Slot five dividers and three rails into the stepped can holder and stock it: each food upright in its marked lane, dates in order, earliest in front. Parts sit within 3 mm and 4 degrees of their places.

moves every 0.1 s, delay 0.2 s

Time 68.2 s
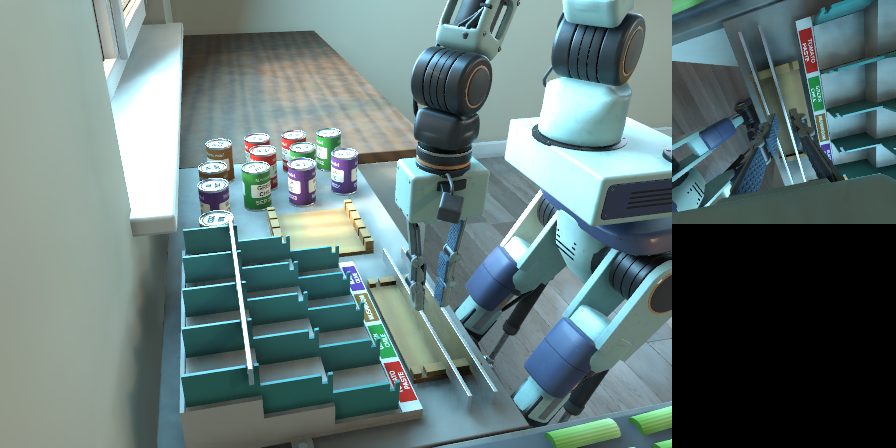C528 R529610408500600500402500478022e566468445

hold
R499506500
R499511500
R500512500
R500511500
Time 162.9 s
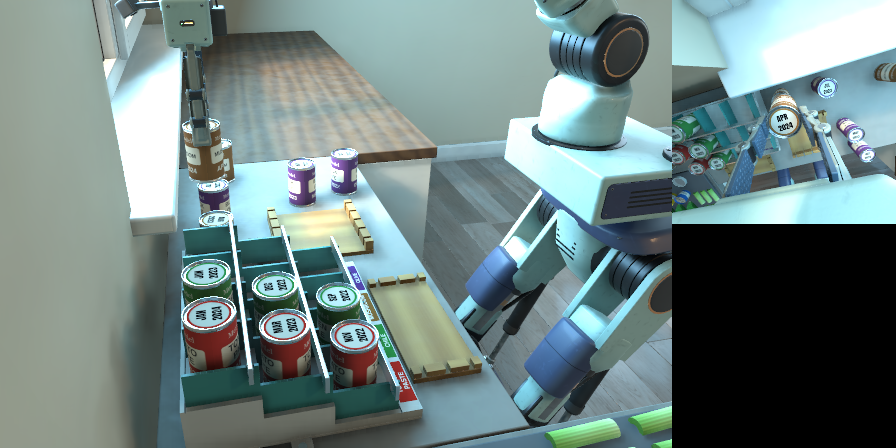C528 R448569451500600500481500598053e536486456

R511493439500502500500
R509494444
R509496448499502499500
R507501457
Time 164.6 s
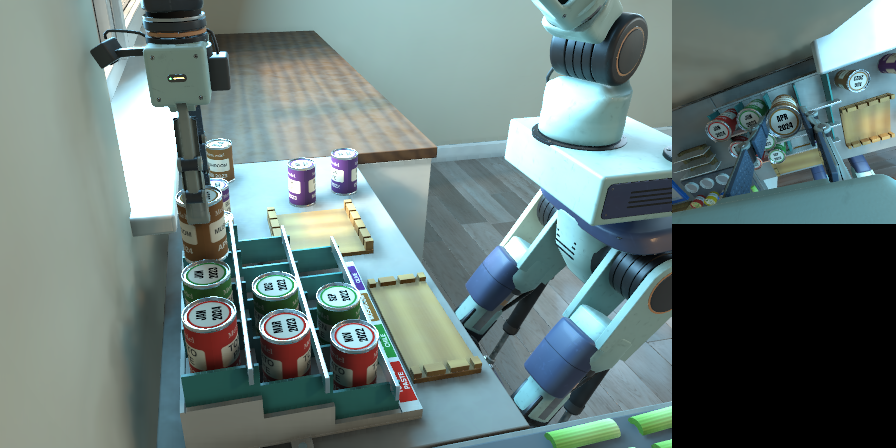C528 R456575408501600500485500599053e538494438

R500511499
R501517500
R501523500
R500523500
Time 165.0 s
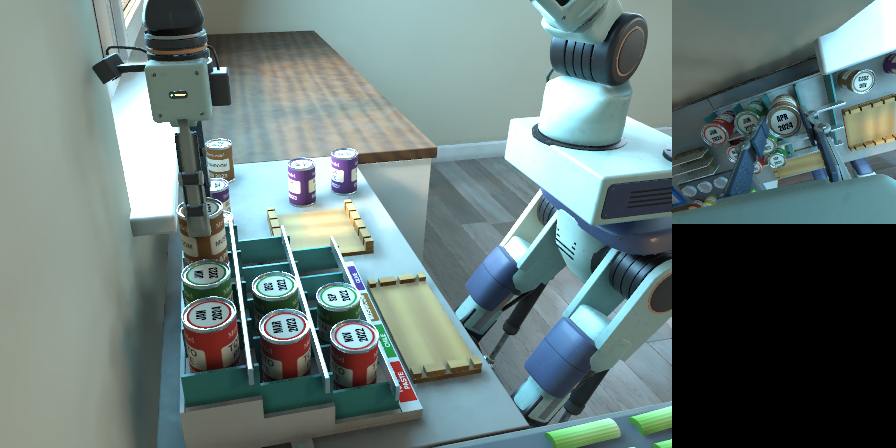C528 R456580407501600500485500599053e538495437

R500520499
R500513500
R500507500
R500502500
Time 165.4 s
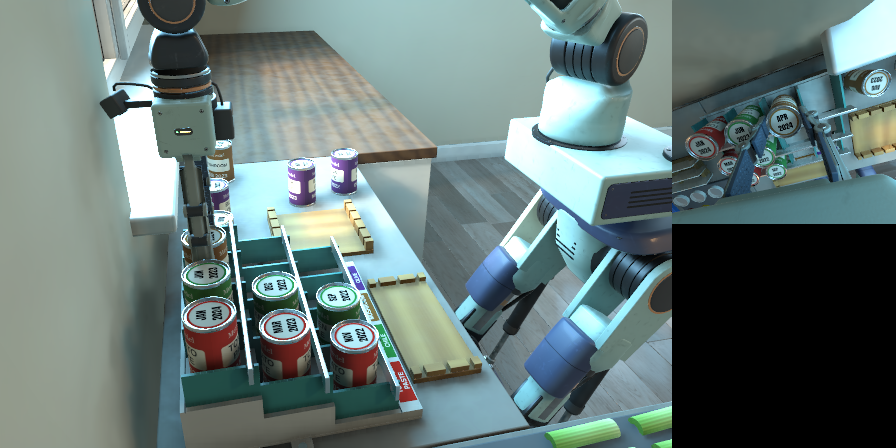C528 R456590407501600500485500599053e537497436

hold
R500502500500500500500
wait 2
R500501500500500500510
R500501500500500500507
R500500500
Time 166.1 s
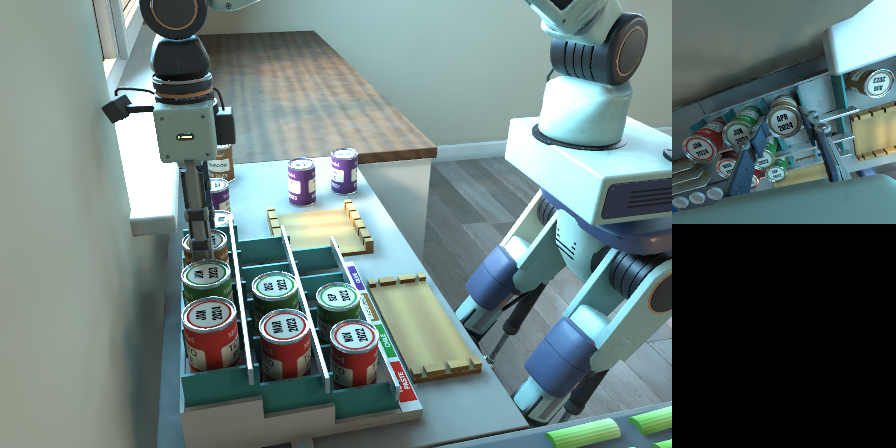C528 R456590408500600499485501599053e537497436

hold
hold
hold
hold
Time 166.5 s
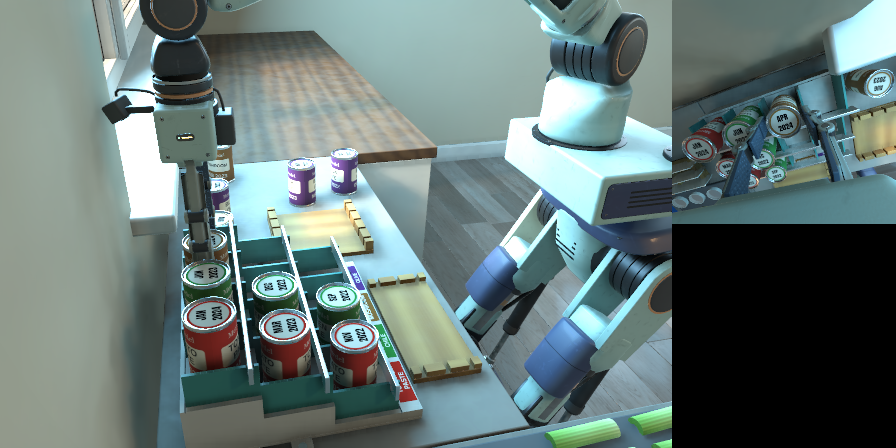C528 R456590407500600499485501599060e537497436

hold
R500494500
R500486500
R500475501
R500470503
R499472508500498500500
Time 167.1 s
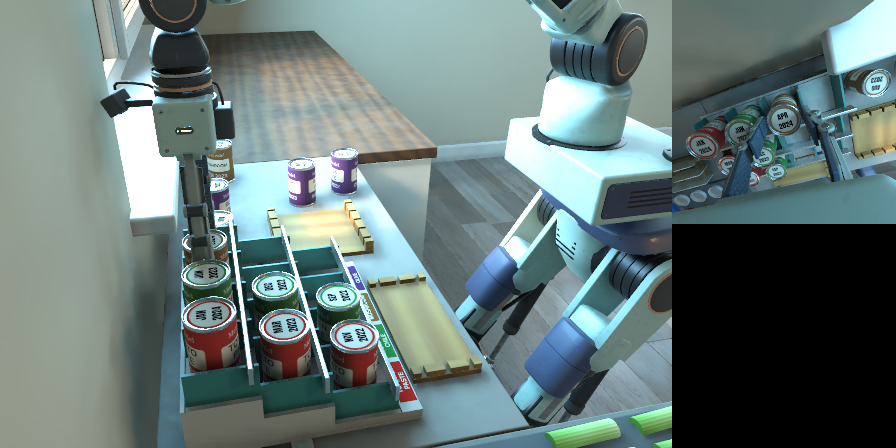C528 R456586407500600499485501599060e537495437

R498481514500493500500
R497492519500482500500e500493508
R497499522500470500500
R497503523500464500500
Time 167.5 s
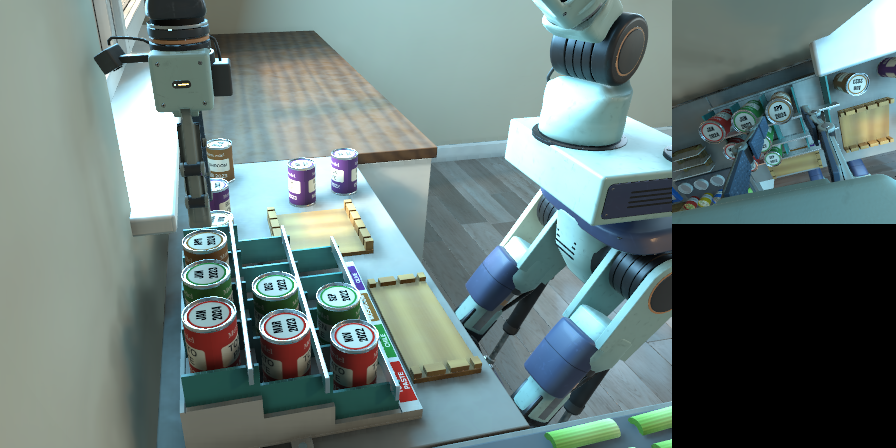C528 R456576412500600499477501597060e538491441

R497504523500463500500
R497505522500463500500
R497505522500463500500
R497505523500462500500
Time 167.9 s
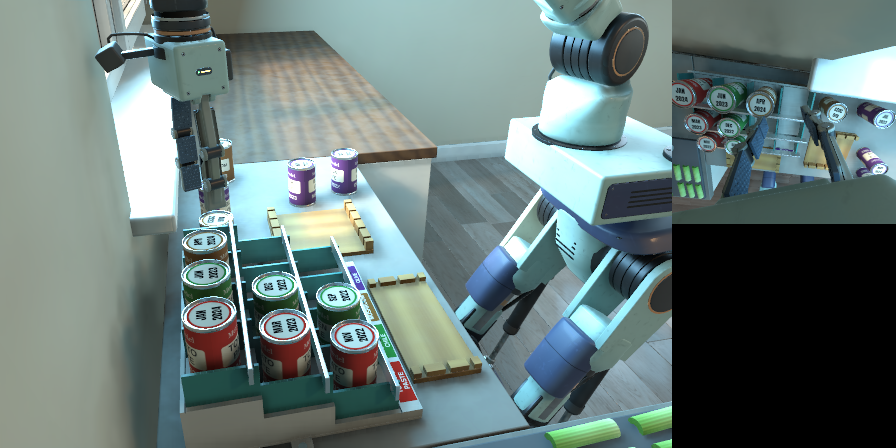C528 R454577422500600499430501572060e537489447

R497504523500462500500
R497505522500463500500
R497505521500463500500
R497505523500461500500
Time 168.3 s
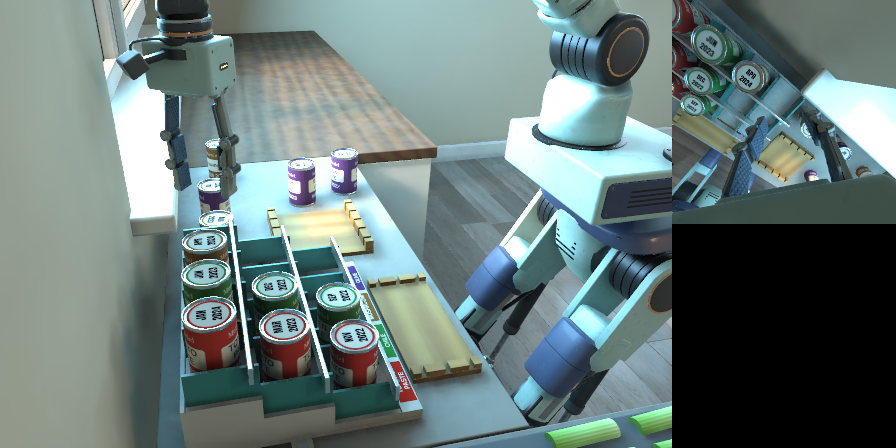C528 R453579432501600500403501523060e535487455

R497504522500462501500
R497504522500463501500e498498513
R497505522500462500500
R497507522500462500500
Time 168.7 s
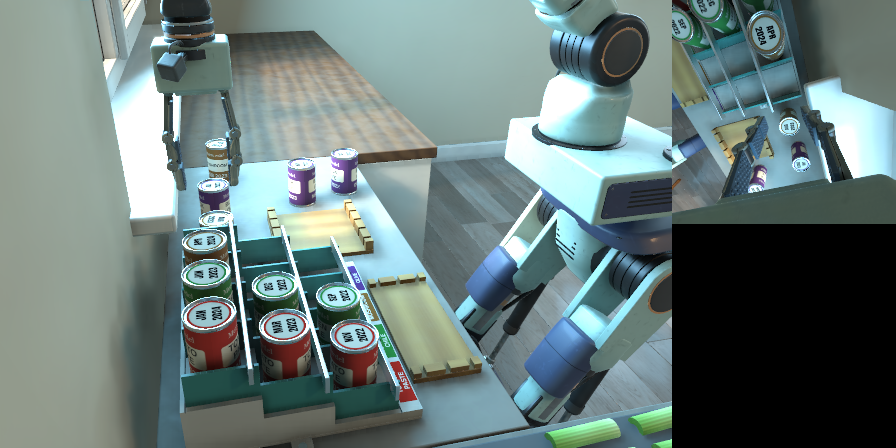C528 R452581440500600500404500473060e534486460

R497509521500463500500
R497513520500463500500
R497518518500466500500
R498522514500478500500
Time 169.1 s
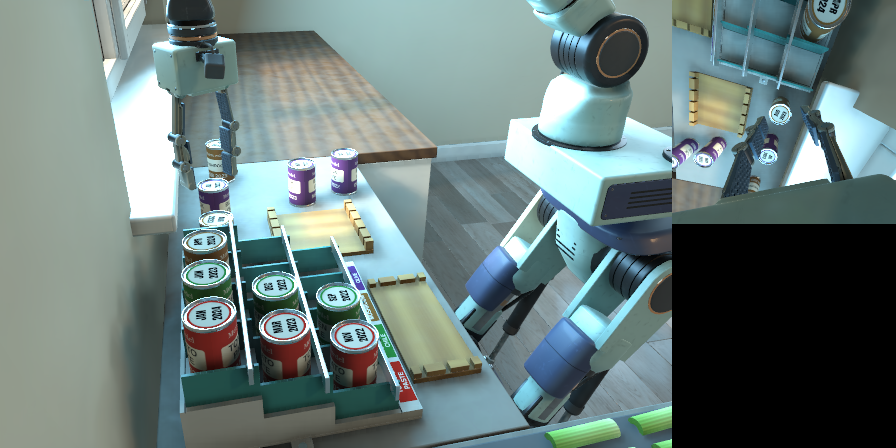C528 R450584450500600500433500425060e532486467

R499522508500492500500
R500517503
R499511502500500501500
hold
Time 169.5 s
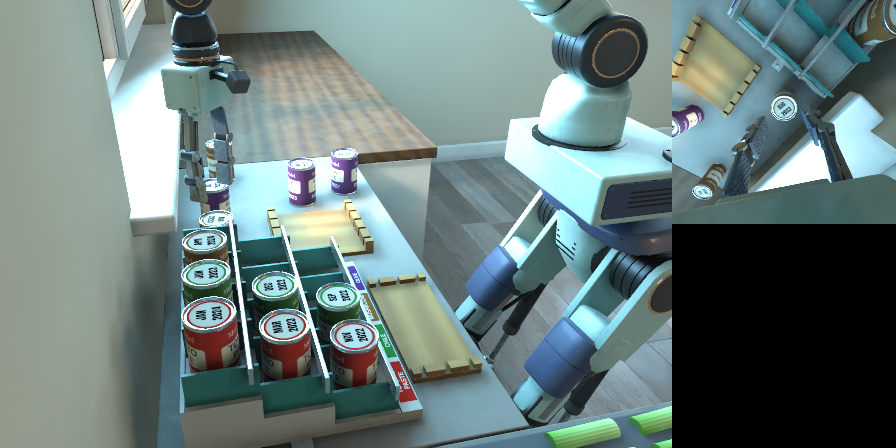C528 R449594456501600500462500407060e529489472

R500501500
hold
hold
hold
R501506498500500500512
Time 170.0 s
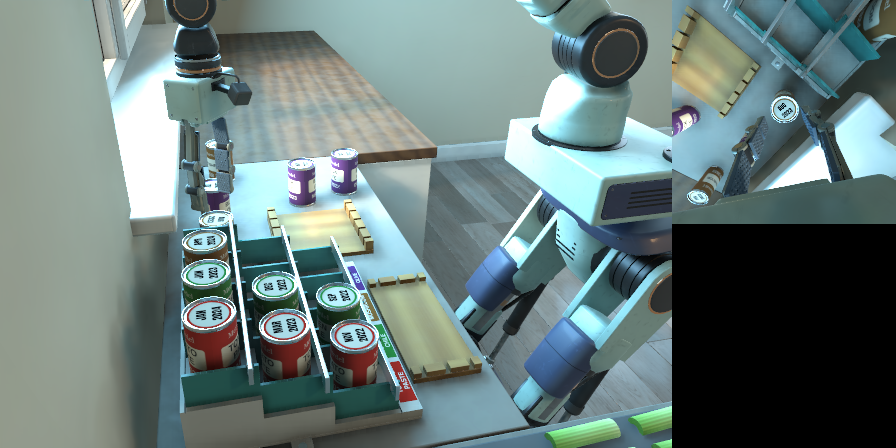C528 R449596456500600500462500407060e529489472

R501512497
R500514497
R500514499
R500517500
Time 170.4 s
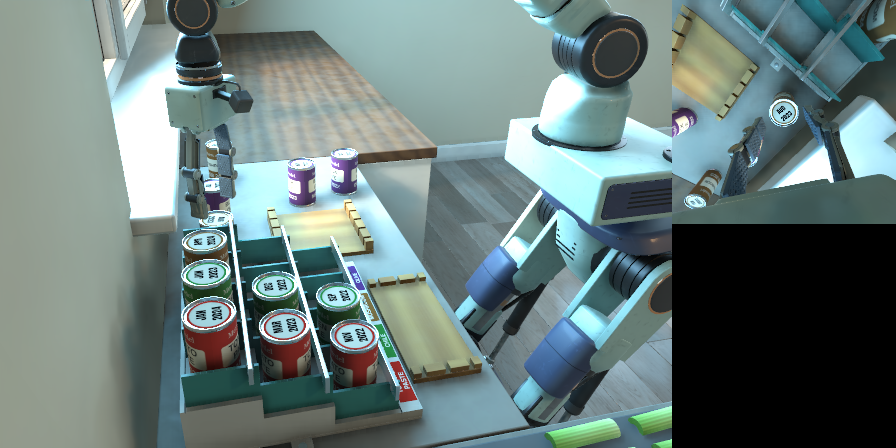C528 R450599455500600500462500407072e528490472

R500520500
R500517500
R500510500
R499504500
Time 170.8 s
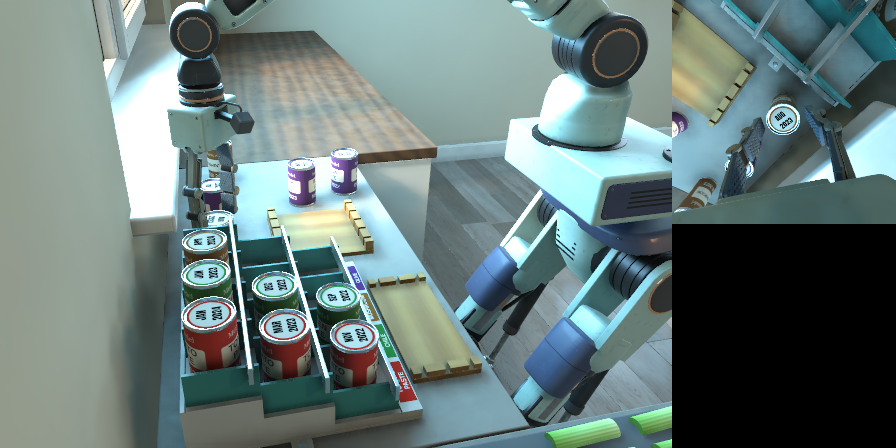C528 R450607455500600500462500407072e525494471

hold
R500500500
hold
R500500500500500500468
R500500500
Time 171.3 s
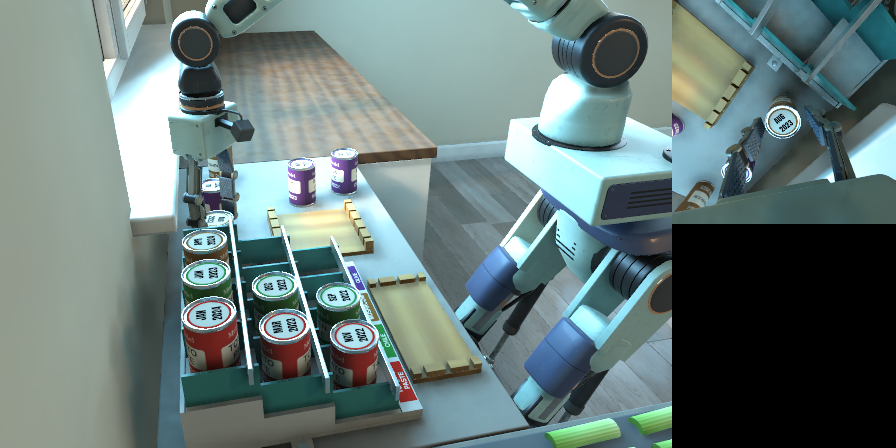C528 R450608455500600500462500407072e525494471

hold
hold
hold
hold
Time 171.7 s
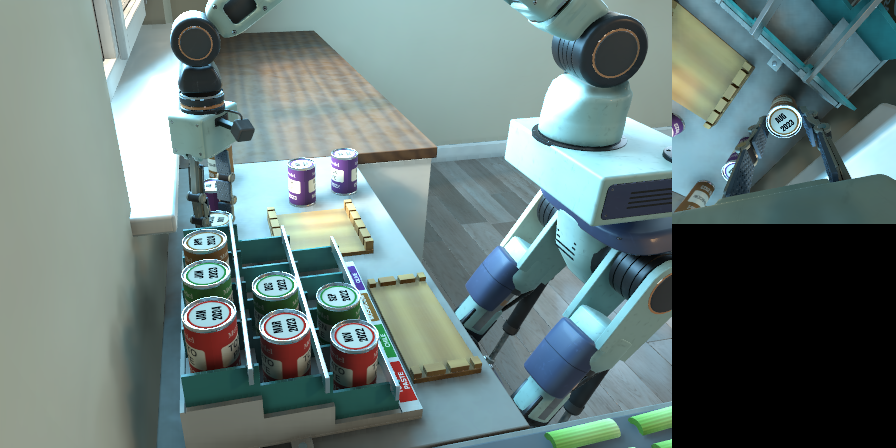C528 R450608455500600500462500407053e525495471

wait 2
R500493500
R500484500
R500469500
R500458500
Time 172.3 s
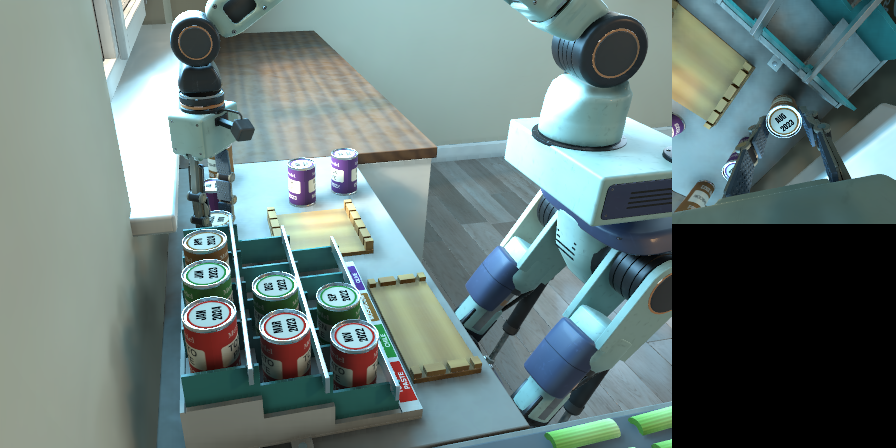C528 R450607455500600500462500407052e526493472

R501453500500503500500e513483497
R502456498500507499500e512485495
R503463495500519499500
R504471493500531500500
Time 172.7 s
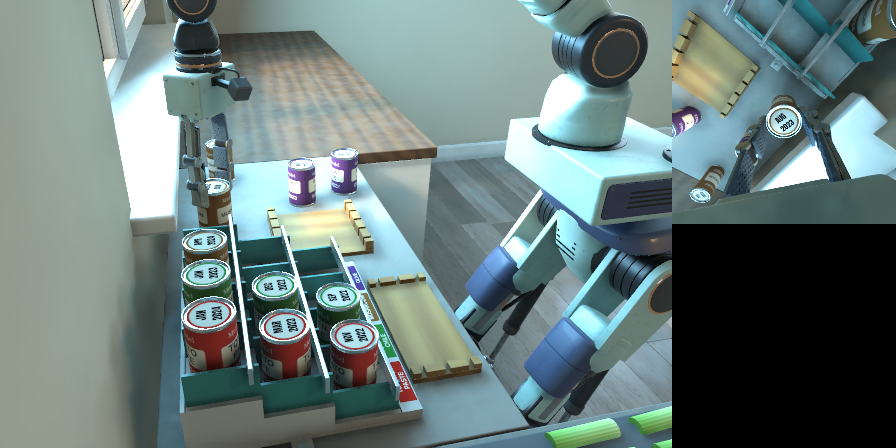C528 R450589455500600500459500409052e531486471

R506476491500537500500
R507477489501539500500
R509480486501539500500
R510482483500539500500
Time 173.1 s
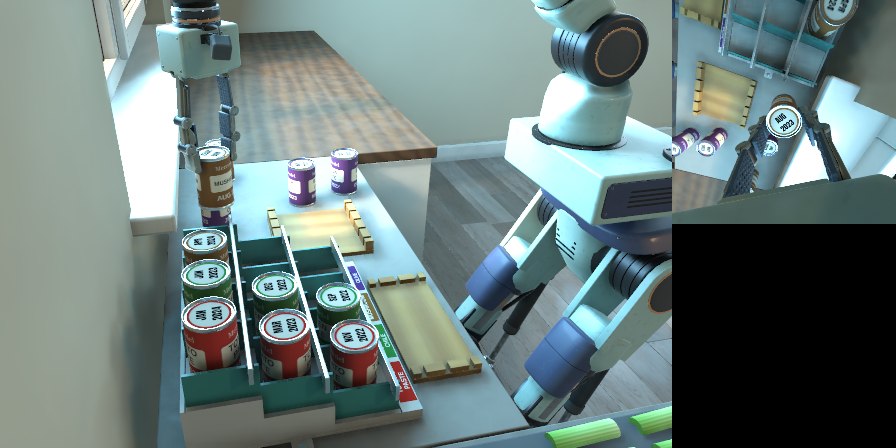C528 R452576452500600500422500437052e536481467

R512486480500539500500
R512489479500539500500
R513492478500539499500
R513494479500539499500
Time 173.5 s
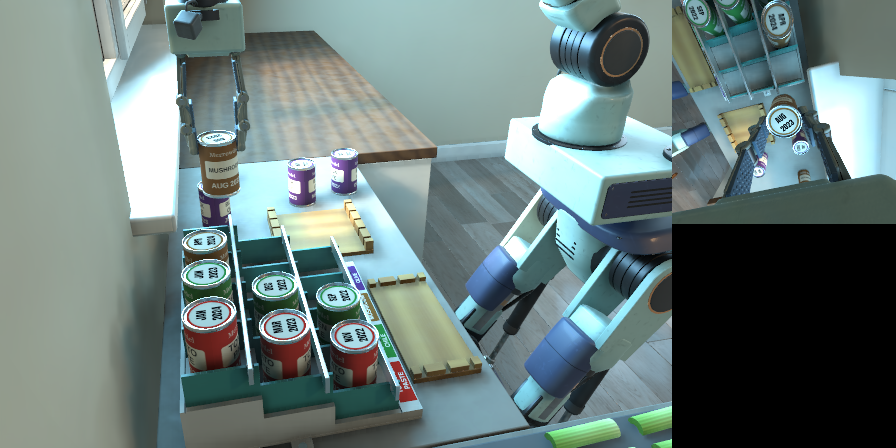C528 R456569444499600500400499491052e541478461

R514497478500539500500
R514499477500539500500e512497482
R514499477500539500500e511499481
R513500477500538499500
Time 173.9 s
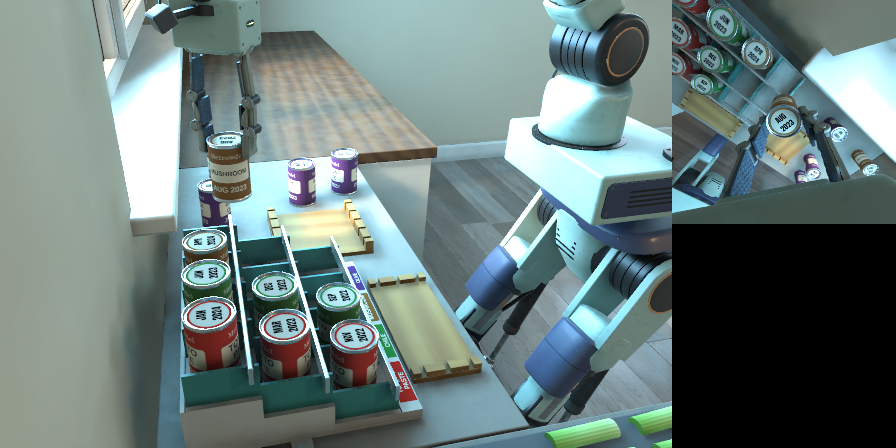C528 R462567434500600500413500549052e546476454

R514500477500539499500
R513500478500539500500
R513502478500539500500
R514506478500539500500
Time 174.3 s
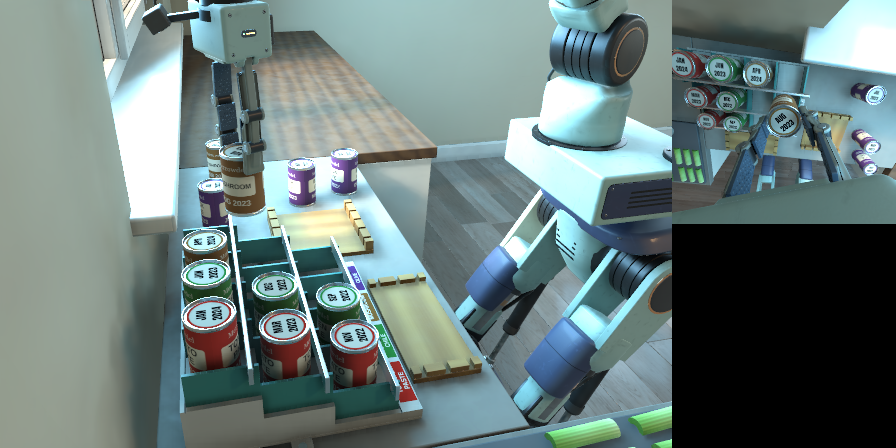C528 R468568424501600500454500589052e551476447

R513514479500537500500
R511519481500532500500
R508523486500518499500
R505525492500507500500
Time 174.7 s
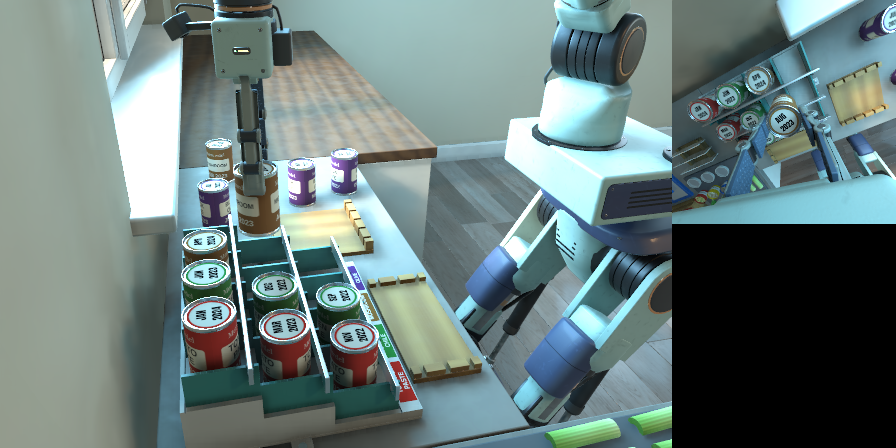C528 R473571416500600500503500600052e554476442

R502519496500501500500
R501511499
hold
hold
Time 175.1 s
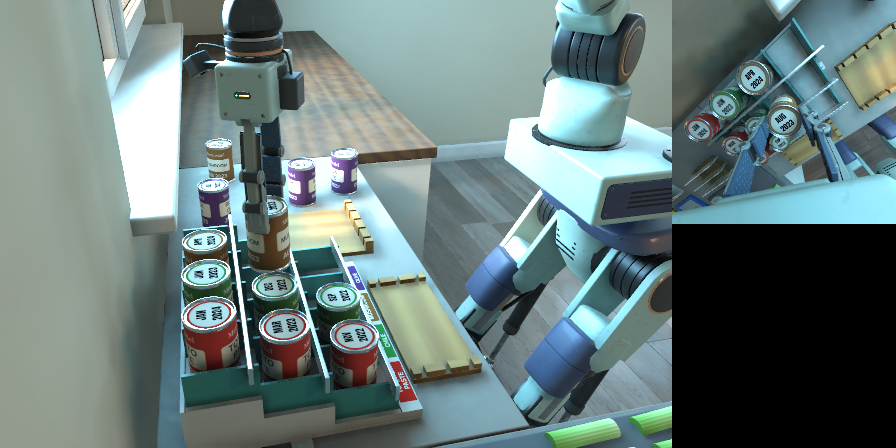C528 R476581412500600500520500598052e554479438

hold
hold
hold
R499503500
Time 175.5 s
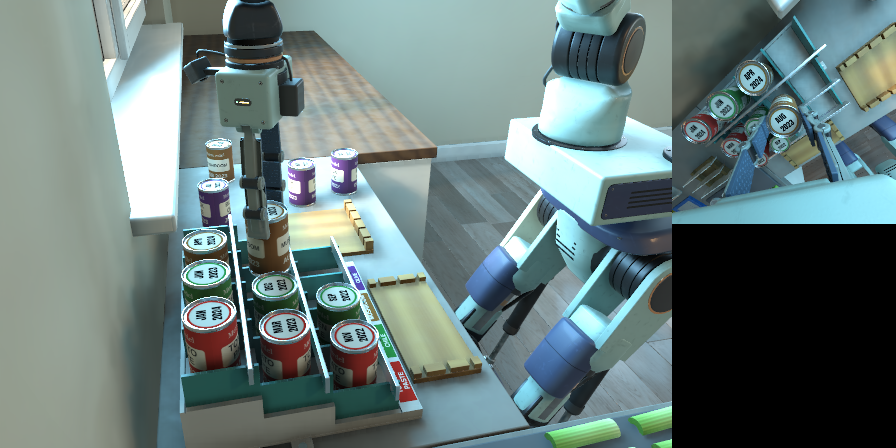C528 R476582412501600500520500598052e553479438

R499508500500501501500
R499510500
R500510500e499504495
R500516500e496507494
R500523500e494508494
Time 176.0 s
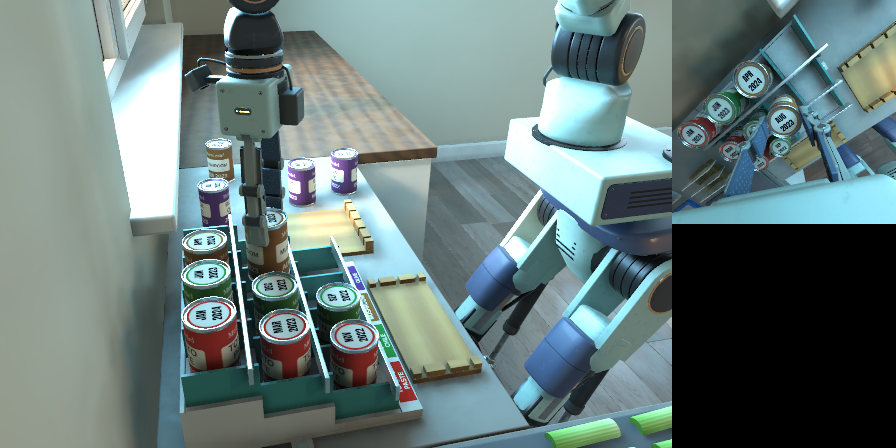C528 R475585412500600500521500598052e553481437

R500523500e494508495
R500518500
R500512500
R500507500
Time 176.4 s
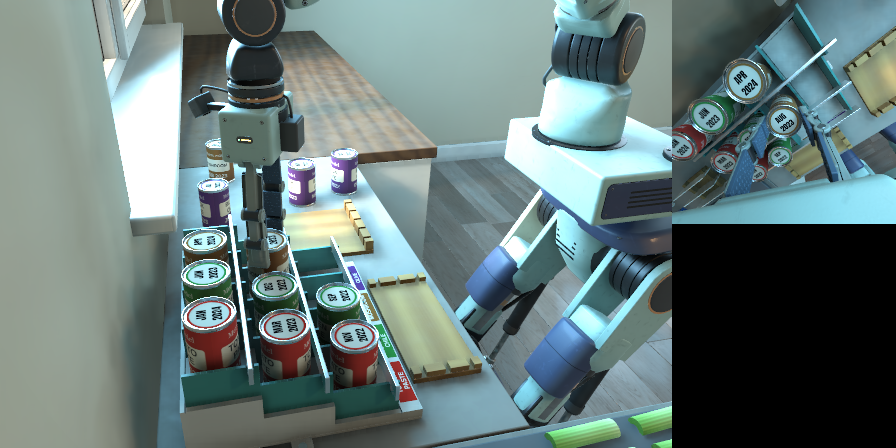C528 R475594412500600500521500598052e551484435

R500503500
hold
hold
R500501500500500500510
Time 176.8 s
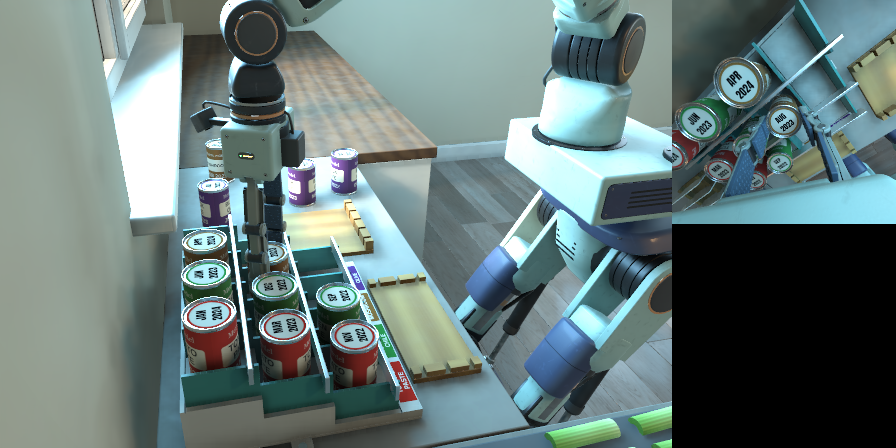C528 R475597412500600500521500598052e550485434

R500500500500500500507
hold
hold
hold
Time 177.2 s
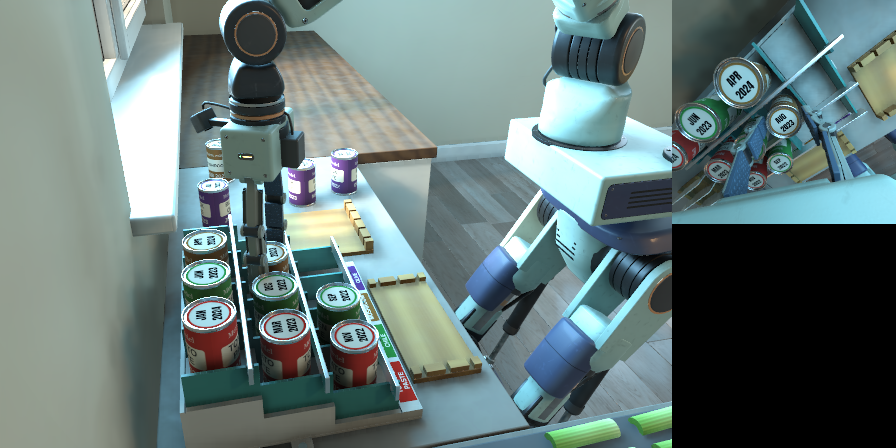C528 R475597412500600500521500598059e550485434

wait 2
R500494500
R500486500
R500474501
R499468503
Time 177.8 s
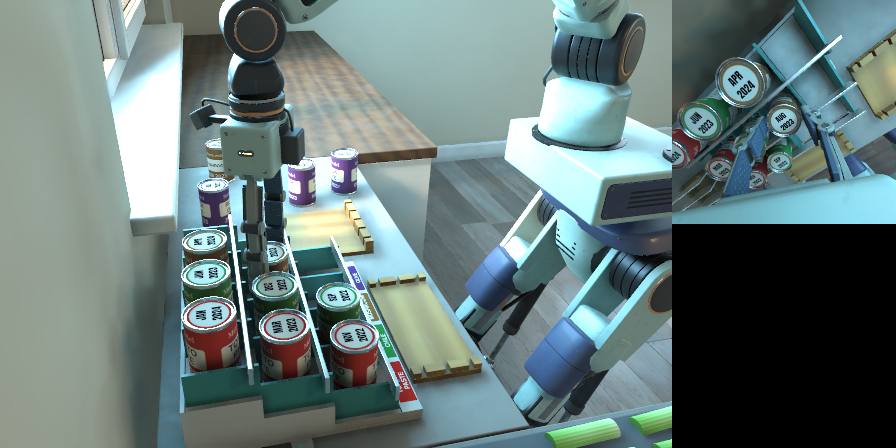C528 R475594412500600500521500598059e551484435

R498470509
R495479517500501499500
R490489530500504500500
R487497542500508501500
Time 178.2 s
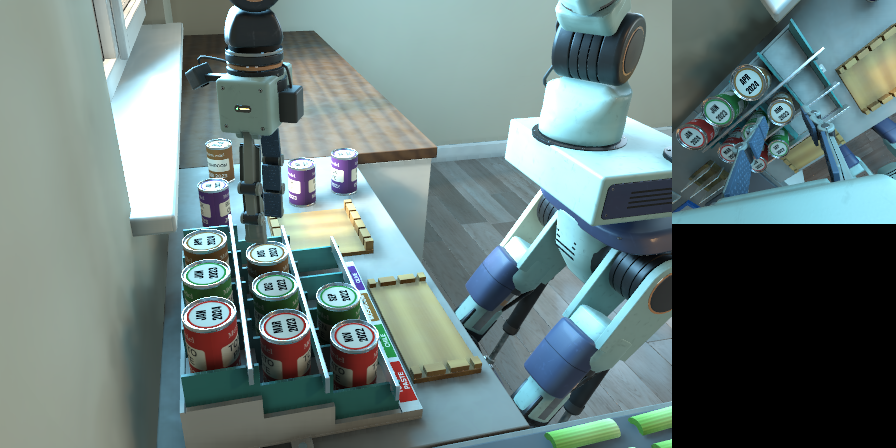C528 R474582416500600500521500598059e553479439

R484501552500512501500
R482502557501514501500
R482502559501516501500e489502513
R482503558501516502500e488503512
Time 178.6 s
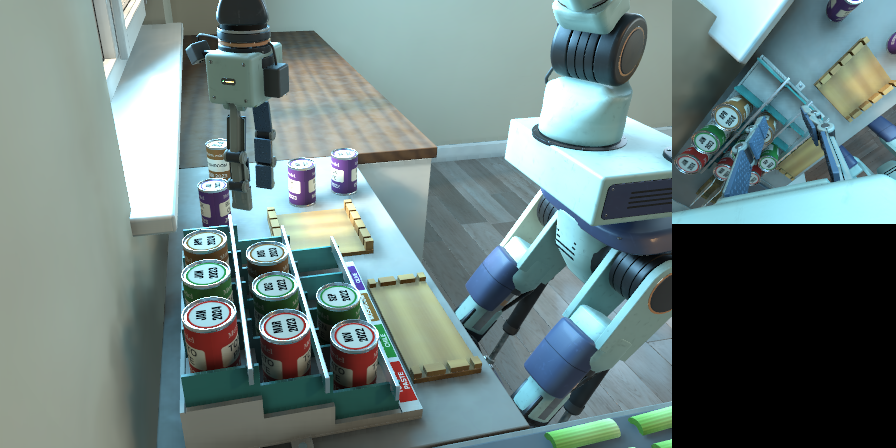C528 R467581437498600500537500593059e550478446

R482502559501516502500
R482502559501516502500
R481502559502516501500
R481502560502516501500
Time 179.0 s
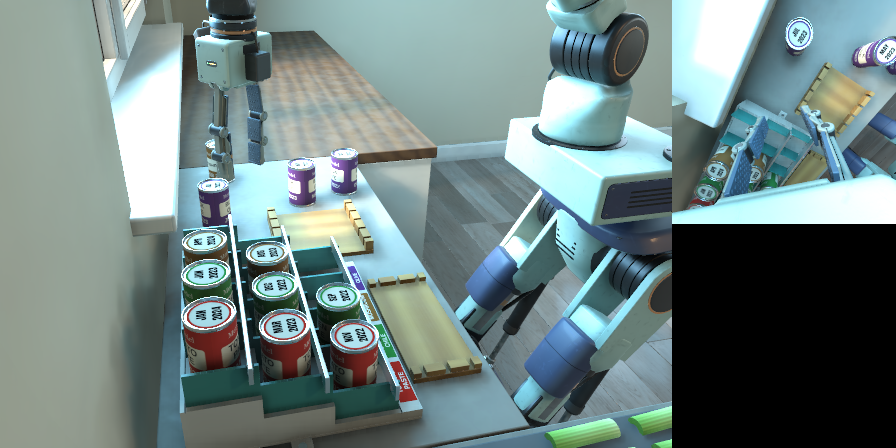C528 R459582463496600502558501581059e543479453

R481503560502516502500
R482502561502517502500
R482502559502516502500
R481502558502516502500
